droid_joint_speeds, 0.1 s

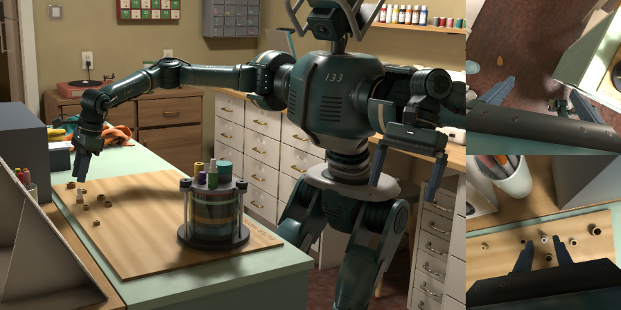R joints 94 54 -105 70 -92 68 -149, 591 -425 89, 24 -8 -97, -24 -97 2, 37. L joints 130 97 -108 127 -91 93 -150, 359 407 220, 34 0 -94, 0 -100 0, 110. Torso joints 353. Base. Camera 1332 928 575, -67 -69 -27, -72 70 2

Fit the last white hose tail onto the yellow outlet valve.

[-0.21, -0.03, -0.03, -0.05, -0.05, -0.22, 0.03, 0.69, 0.00, 0.02, 0.01, 0.01, 0.00, 0.01, -0.01, 0.00, 0.000, 0.000, 0.000, 0.00]
